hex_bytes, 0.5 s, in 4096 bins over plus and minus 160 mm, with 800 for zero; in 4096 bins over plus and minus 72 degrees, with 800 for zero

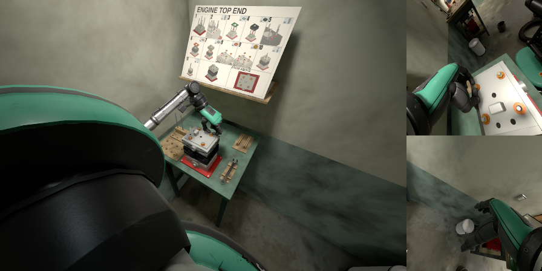R 576 148 -108, 0 100 0, 68 0 73, 96, tips 15 -12 123, 21 106 124, 4 106 125, -13 107 122, -28 104 102. L 37 452 456, 1 100 0, -88 0 48, 2, tips 17 -34 106, 18 -58 108, 7 -45 63, -10 -42 56, -22 -42 51. Base. Head 43 45. Camera 640, -1 71 70, 100 1 0

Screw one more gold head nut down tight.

800800800800800800000800800800800800800800800800800800800800800800800800800800800800EA47FD86881B7F2775829800800800800800800800800800800800800800800
